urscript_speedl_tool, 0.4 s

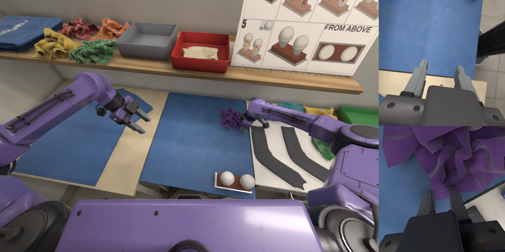R 337 680 416, 1 100 1, 56 -2 83, 30. L -188 439 286, 49 87 -10, -20 0 -98, 50. Base. Head 0 57. Camera 693, 0 84 54, 100 0 0

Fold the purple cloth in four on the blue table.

speedl(in_tool([-0.001, 0.009, 0.003, 0.01, -0.01, 0.00]), a=5) # right
rq_move(203) # right
speedl(in_tool([0.002, 0.000, 0.001, 0.00, 0.00, 0.00]), a=5) # left
rq_move(119) # left
set_base([0.000, 0.000, 0.000])
set_head([0.00, 0.00])
